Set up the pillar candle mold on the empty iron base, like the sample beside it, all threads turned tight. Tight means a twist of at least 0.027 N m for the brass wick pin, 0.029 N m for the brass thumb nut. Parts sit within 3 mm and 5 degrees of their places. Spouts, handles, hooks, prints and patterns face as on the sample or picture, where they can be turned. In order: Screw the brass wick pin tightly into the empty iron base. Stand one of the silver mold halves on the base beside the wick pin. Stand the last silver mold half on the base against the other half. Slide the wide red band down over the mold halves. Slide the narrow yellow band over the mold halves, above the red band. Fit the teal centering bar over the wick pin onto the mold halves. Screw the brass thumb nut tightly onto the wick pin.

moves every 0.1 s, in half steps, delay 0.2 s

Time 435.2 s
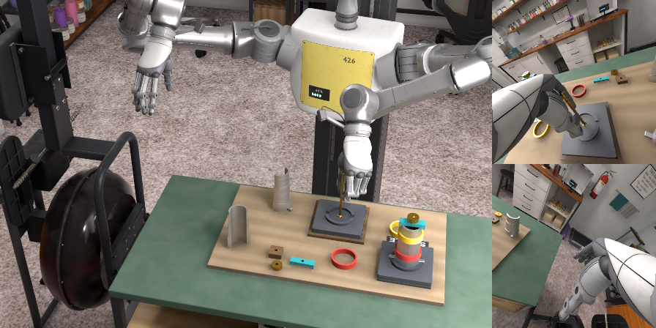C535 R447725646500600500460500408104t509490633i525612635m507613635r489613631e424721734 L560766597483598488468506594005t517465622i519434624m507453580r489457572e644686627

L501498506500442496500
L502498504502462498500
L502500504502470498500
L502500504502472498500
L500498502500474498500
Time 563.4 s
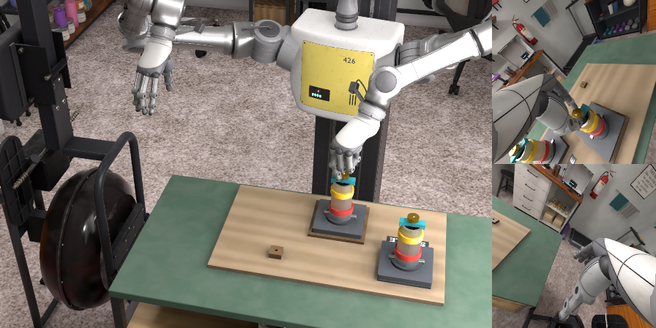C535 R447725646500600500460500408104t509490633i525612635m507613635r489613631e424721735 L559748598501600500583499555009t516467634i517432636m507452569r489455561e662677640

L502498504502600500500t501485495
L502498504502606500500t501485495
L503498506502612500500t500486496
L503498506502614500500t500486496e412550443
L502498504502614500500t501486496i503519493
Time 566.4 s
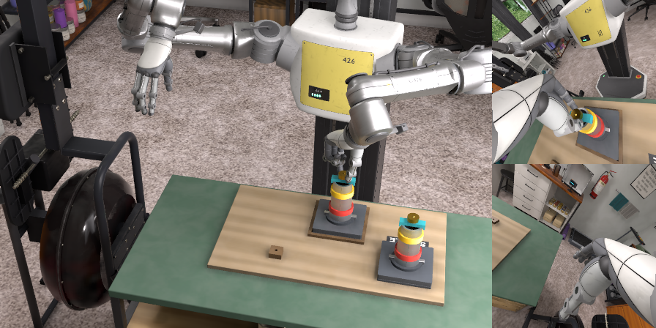C535 R447725647500600500460500408104t509490633i525612635m507613635r489613631e424721735 L559748598500600500543500410011t515470634i517432636m507453580r489456571e638693622

L502500502500552500500t502474491i504525489m500500496r500500497
L502498502500578500500t502475492m500500497r500500497
L502498502500588500500t502474491i505526489m500500497r500500497e422520486
L498498502500590500500t502475491i505525490m500500497r500500497
L494498503498590498500t502476491m500500497r500500497e422488506
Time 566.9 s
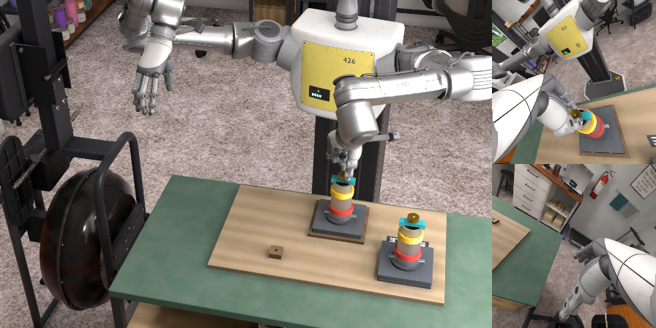C535 R447725646500600500460500408104t509490633i525612635m507613635r489613631e424721734 L561749598499600500499500400007t516467634i517434635m507453575r489456567e628697619

L494498505500570498500t502477491i501519492m500500497r500499497e433466517
L493494511500538498500t501481493i497507496m500500497r500499497
Lt501480493i497507497m500500497
Lt502480493i499508496m500499497r500499498
Lt501480493i501508497
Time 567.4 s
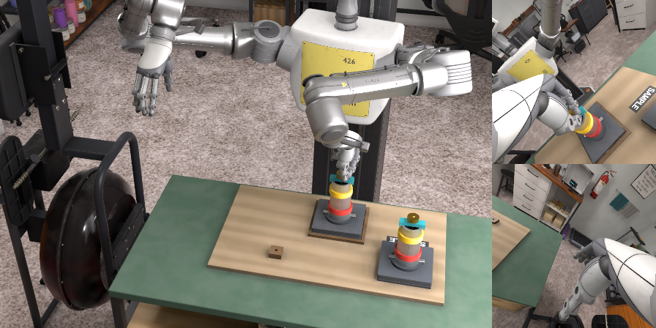C535 R447725646500600500460500408104t509490633i525612635m507613635r489613631e424721735 L561749597500600500453500412000t517461632i520451629m507453570r489455562e618693621

Lt499505502i497480507m500501508r500501507
Lt498508501i496477506
L493498511t498511501i496474506
Lt498514500i498475502m499500502r500500504
Lt498513500i500488500m499500502
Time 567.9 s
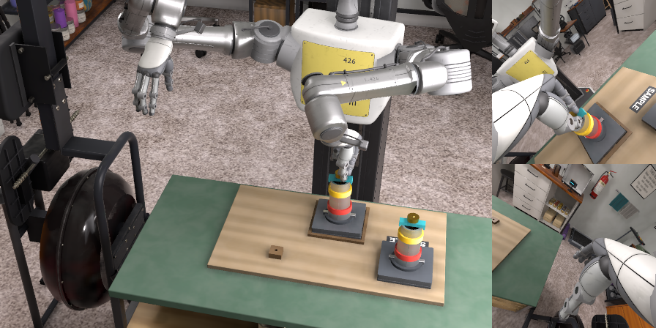C535 R447725646500600500460500408104t509490633i525612635m507613635r489613631e423721735 L560748598500600500453500412010t515469634i516431635m507454577r489456568e618693621

Lt499506500i500496500m500500502
Lt500501500m500500502
Lt500498500i500502500m500499502
hold
L504498502
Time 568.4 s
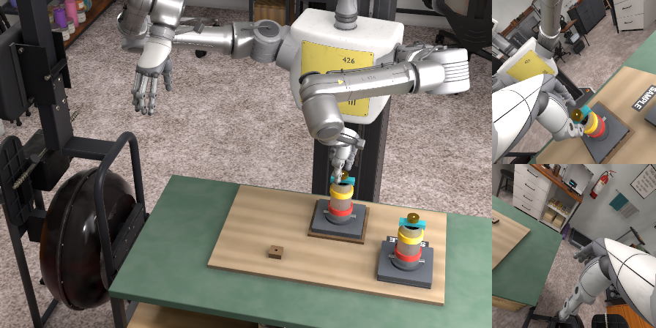C535 R447725647500600500460500408104t509490633i525612635m507613635r489613631e423721735 L559748598500600500453500412025t514479634i516420635m507454580r489456571e617693621

hold
L506498501
hold
hold
hold
L502486502500486500500
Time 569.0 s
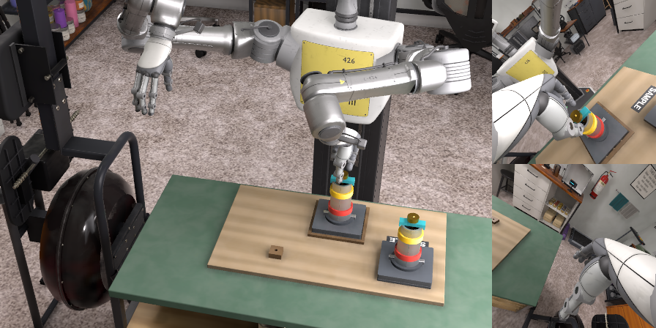C535 R447725647500600500460500408104t509490633i525612635m507613635r489613631e424721735 L560748598500600500453500412025t514478634i516421635m507453580r489456571e618693621

L502472502500466500500e503486506
L502458496500446502500e511480509
L501450490500432502500t500502500i500498500e517480510
L500452480500424500500t499506500i500494500e519484508
L497456472500422500500t499509500i500491500e521488506
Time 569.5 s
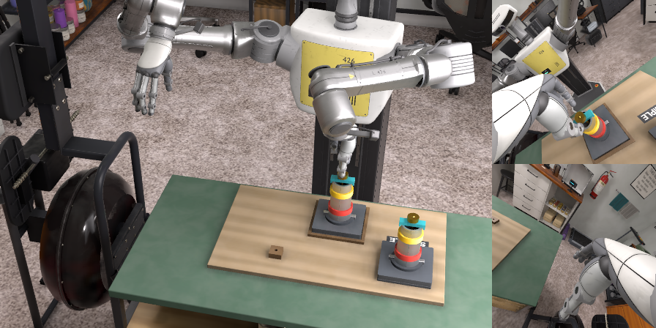C535 R447725647500600500460500408104t509490633i525612635m507613635r489613631e424721735 L559741597500600500485500401025t514478634i516420635m507453580r489456571e621689623

L497460468500422502500e530502497
L497462468500422502500e542516494
L497462468500422502500e547522491
L497464470500426502500e547522491
L497468474498438502500e540518494
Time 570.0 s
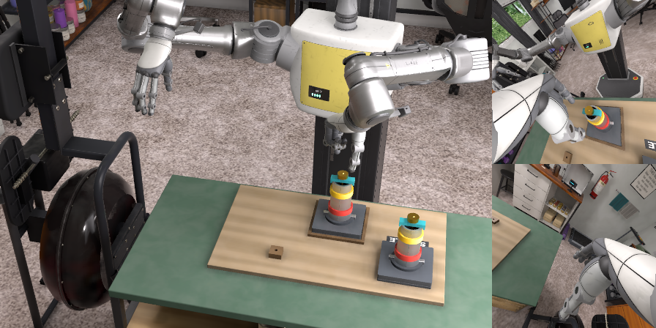C535 R447725647500600500460500408104t509490633i525612635m507613635r489613631e424721735 L558731589501600501553500415038t512487634i516412635m507453581r489456571e630689623

L498478482498454500500e528516495
L499486492498476500500
hold
hold
L502500502500500502500
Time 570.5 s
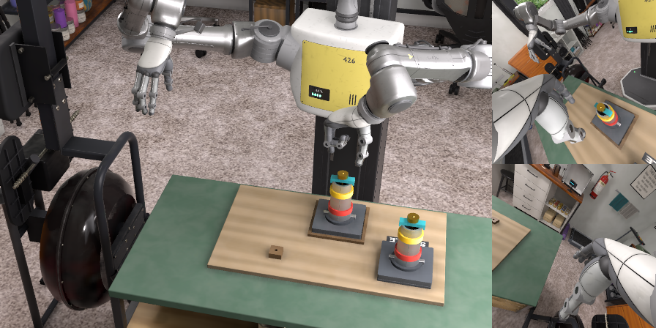C535 R447725647500600500460500408104t509490633i525612635m507613635r489613631e424721735 L557726584500600500578500438038t512487634i516412635m507453581r489456571e637691623

hold
L504498502
hold
hold
hold
hold
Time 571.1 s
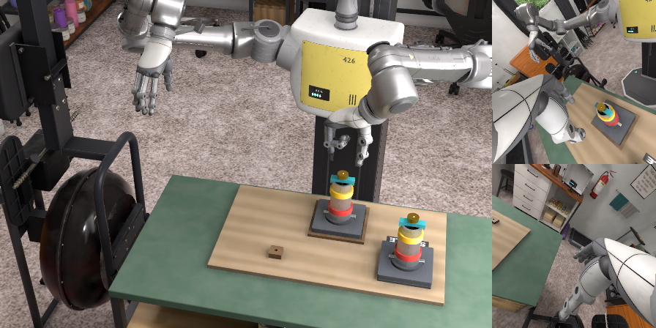C535 R447725647500600500460500408104t509490633i525612635m507613635r489613631e423721735 L557726584500600500579500438038t512487634i516412635m507453581r489456571e638691623

hold
hold
hold
hold
hold
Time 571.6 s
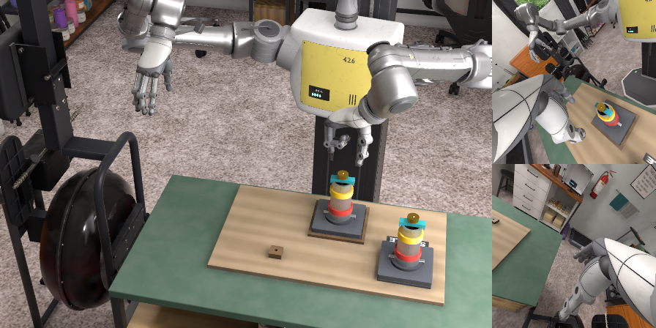C535 R447725647500600500460500408104t509490633i525612635m507613635r489613631e423721735 L557726584500600500578500438038t512487634i516412635m507453581r489456571e638691623

hold
hold
hold
hold
hold
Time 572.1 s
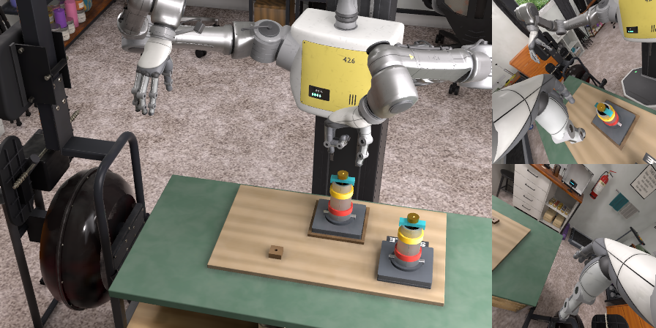C535 R447725647500600500460500408104t509490633i525612635m507613635r489613631e423721735 L557726584500600500578500438038t512487634i516412635m507453581r489456571e638691623

done
